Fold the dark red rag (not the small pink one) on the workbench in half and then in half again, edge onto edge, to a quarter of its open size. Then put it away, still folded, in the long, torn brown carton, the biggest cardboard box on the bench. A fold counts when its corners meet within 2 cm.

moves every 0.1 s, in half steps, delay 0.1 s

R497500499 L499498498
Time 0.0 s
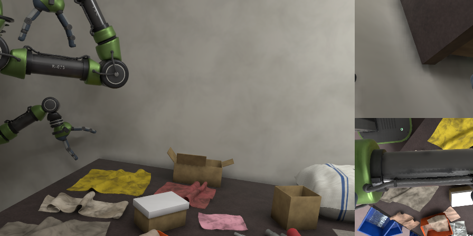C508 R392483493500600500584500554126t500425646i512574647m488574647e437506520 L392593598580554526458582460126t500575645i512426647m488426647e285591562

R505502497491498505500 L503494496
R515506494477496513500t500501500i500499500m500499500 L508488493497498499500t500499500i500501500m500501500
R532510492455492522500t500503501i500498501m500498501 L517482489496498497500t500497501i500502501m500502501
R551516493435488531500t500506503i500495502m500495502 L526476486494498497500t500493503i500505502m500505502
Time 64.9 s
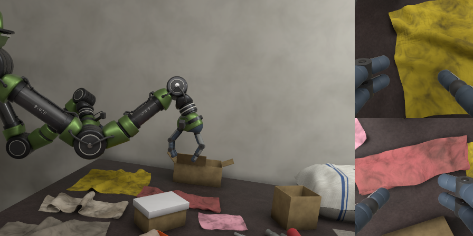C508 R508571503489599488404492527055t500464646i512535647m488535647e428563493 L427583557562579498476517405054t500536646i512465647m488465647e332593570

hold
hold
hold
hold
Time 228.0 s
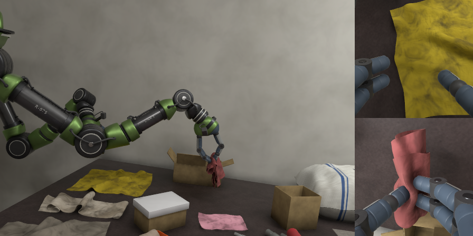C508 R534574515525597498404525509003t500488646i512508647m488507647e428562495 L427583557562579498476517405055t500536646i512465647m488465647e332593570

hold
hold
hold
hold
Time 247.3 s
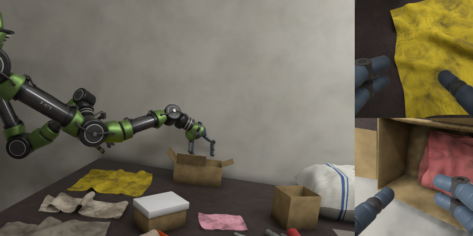C508 R534587564546589499412546486042t500470646i512529647m488529647e421559516 L427583557562579498476517405055t500536646i512465647m488465647e332593570

R508528507t500506500i500491500m500490500
R508526507t500506500i500495500m500494500
R508528507t500506500i500495500m500494500
R510526506501500497500t500506500i500495500m500494500
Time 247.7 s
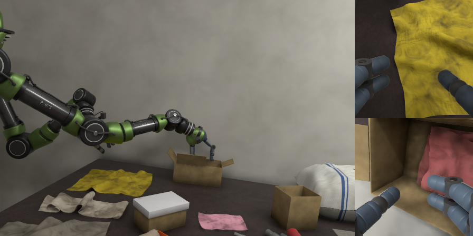C508 R536592565547588499412546486029t500476646i512522647m488522647e421557516 L427583557562579498476517405055t500536646i512465647m488465647e332593570

R510526506t500505500i500495500
R509526504t500502500i500498500m500498500
R508526502t500506498i500496499m500495498
R506526499t500501500i500498500m500499500
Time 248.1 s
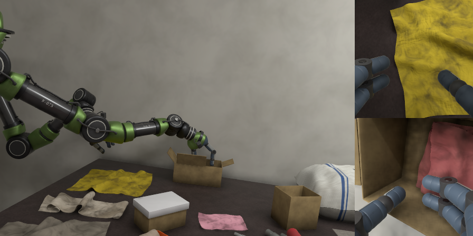C508 R538597566548588499413547486018t500482646i512518647m488516647e423555517 L427583557562579498476517405055t500536646i512465647m488465647e332593570

R507526496
R506524494
R508522493
R506520494
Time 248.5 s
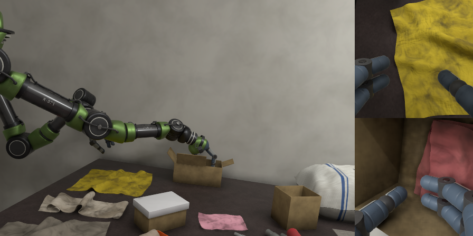C508 R540602566548588499413547486015t500484646i512516647m488515647e425552518 L427583557562579498476517405055t500536646i512465647m488465647e332593570

R506520494
hold
hold
hold
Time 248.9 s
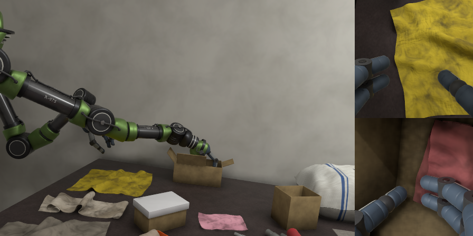C508 R541606565548588499413547486015t500483646i512516647m488515647e427548518 L427583557562579498476517405055t500536646i512465647m488465647e332593570

hold
Rm500501500
hold
R495498496
Rm500501500
R494498497
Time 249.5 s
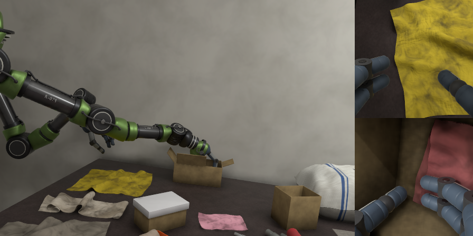C508 R541606565548588500413547486015t500483646i512516647m488515647e427547518 L427583557562579498476517405055t500536646i512465647m488465647e332593570

hold
hold
hold
R496500497
hold
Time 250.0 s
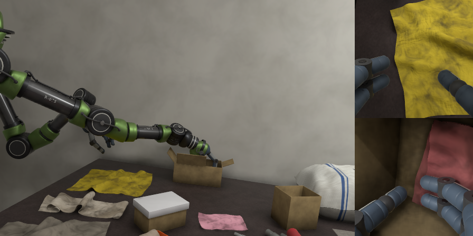C508 R541606565548588500413547486015t500483646i512516647m488515646e426548518 L427583557562579498476517405055t500536646i512465647m488465647e332593570

R496486497
R494470497t500499500i500501500m500504501
R490452494
R483440494t500497500i500503500m500504500
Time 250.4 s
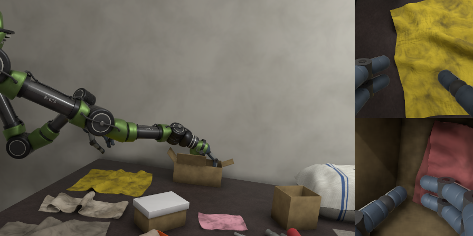C508 R541605565548588500413547486016t500483646i512516647m488516646e426549518 L427583557562579498476517405055t500536646i512465647m488465647e332593570

R472430490m500502500
R462424489t500496500i500504500m500502500
R459422488497500504500t500494500i500506500m500505500
R463420486494502510500t500496500i500504500m500503500
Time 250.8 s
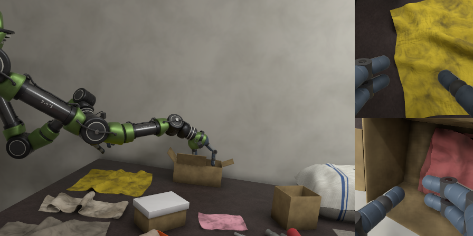C508 R537594564548588500413547486022t500480646i512519647m488519647e422558516 L427583557562579498476517405055t500536646i512465647m488465647e332593570

R470420487490504519500t500490500i500511500m500511500
R474420487485506527500t500497500i500503500m500503500
R479420486483506532500t500490500i500510500m500510500
R482420487482506533500t500497500i500503500m500503500
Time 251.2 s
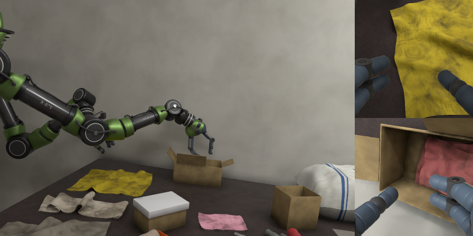C508 R532581562540592495409539486038t500472646i512527647m488527647e422556517 L427583557562579498476517405055t500536646i512465647m488465647e332593570

R482420487482506533500t500489500i500511500m500511500
R482424487483506532500t500484500i500516500m500516500
R485444490487506523500t500483500i500517500m500517500
hold
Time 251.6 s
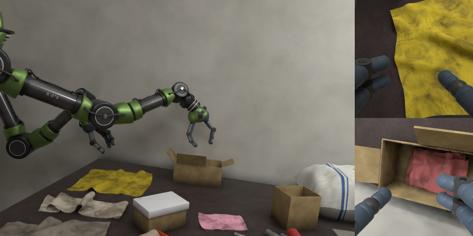C508 R529569560522596485403519486057t500462646i512536647m488536647e429541521 L427583557562579498476517405055t500536646i512465647m488465647e332593570

hold
hold
hold
hold
hold
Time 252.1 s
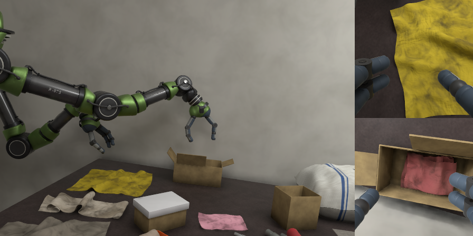C508 R528565559516597481402514488080t500451646i512548647m488548647e431535522 L427583557562579498476517405055t500536646i512465647m488465647e332593570

hold
R498500501
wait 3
R475494500501508502500t500498500i500503500m500503500
R453492501500518504500t500495500i500505500m500505500
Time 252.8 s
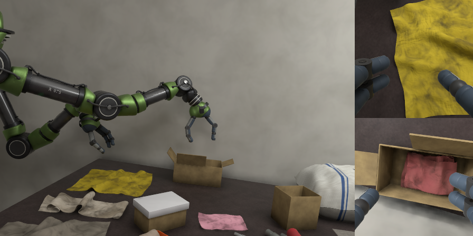C508 R528565559516597482402514488080t500451646i512548647m488548647e431535522 L427583557562579498476517405055t500536646i512465647m488465647e332593570

R435488502501524506500
R430486502502528508500t500495500i500504500m500505500
R430488502502528508500t500496500i500504500m500504500
R433488503502526508500
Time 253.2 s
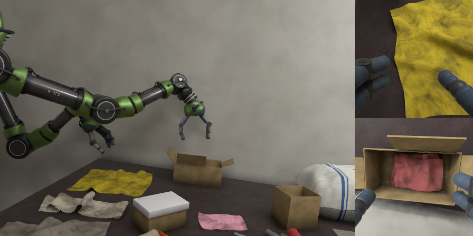C508 R519564560511598481401511499089t500446646i512552647m488552647e428539524 L427583557562579498476517405055t500536646i512465647m488465647e332593570

R453492501501518506500
R473494501500510504500
hold
hold
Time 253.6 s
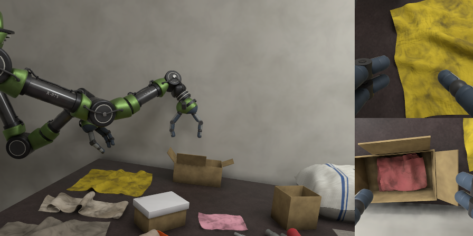C508 R511563560505598481401507511094t500444646i512555647m488555647e425542525 L427583557562579498476517405055t500536646i512465647m488465647e332593570

hold
hold
hold
hold
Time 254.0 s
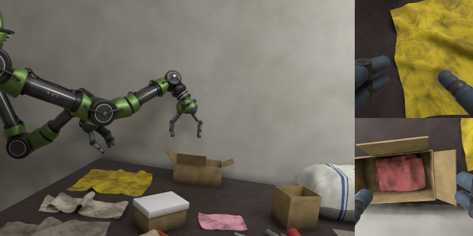C508 R511563560504598481401507512094t500444646i512555647m488555647e425541525 L427583557562579498476517405055t500536646i512465647m488465647e332593570

hold
hold
hold
hold
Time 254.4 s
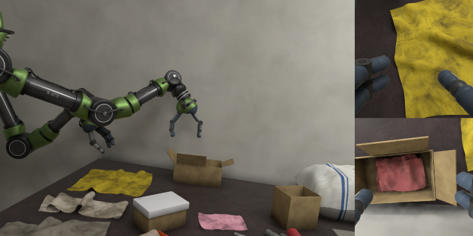C508 R511563560504598481401507511094t500444646i512555647m488555647e426541525 L427583557562579498476517405055t500536646i512465647m488465647e332593570

hold
